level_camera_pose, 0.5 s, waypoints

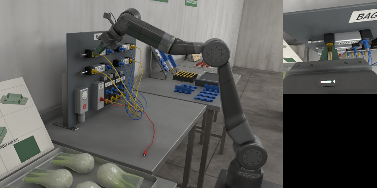R -186 193 1239, -64 70 32, 45 -1 90, 12. Base. Camera 538, 2 29 96, 100 -6 0
R454548560436570532545499590012 B500500500

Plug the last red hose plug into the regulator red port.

R458545557434570528538499592024
